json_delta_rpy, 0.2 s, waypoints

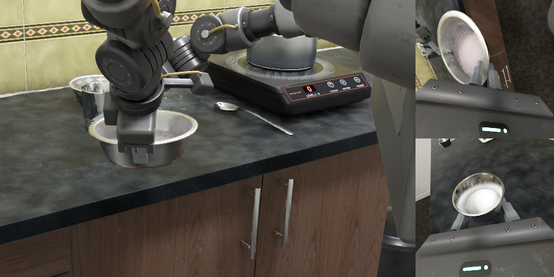R 609 -574 76, 75 43 -50, 49 -87 0, 61. L 439 -245 150, 9 -55 -83, -14 82 -55, 12. Camera 217 661 531, 13 -92 -36, -99 -16 5

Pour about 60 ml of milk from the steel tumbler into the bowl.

{"right": {"position": {"x": -19.7, "y": 18.4, "z": 34.4}, "rotation": {"roll": -0.7, "pitch": 0.8, "yaw": 2.4}, "grip": 0.47}, "left": {"position": {"x": -0.4, "y": 0.3, "z": 0.8}, "rotation": {"roll": -0.3, "pitch": -0.1, "yaw": 0.0}, "grip": 0.00}}
